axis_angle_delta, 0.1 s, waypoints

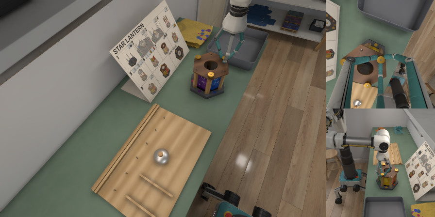R 416 -558 151, 0 1 -100, -97 23 1, 19, tips 0 -15 199, 15 9 199, -13 7 200. Base. Camera 312 67 706, 33 -41 -85, -86 -51 -8

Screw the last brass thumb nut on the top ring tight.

position: -0.1 -0.1 0.0; rotation: -0.04 0.09 -0.99 3.1; gripper: 0.5; thumb: 0.0 1.2 -0.4; index: -1.3 -0.6 -0.4; middle: 1.5 -0.9 -0.6
base: 0.0 0.0 0.0
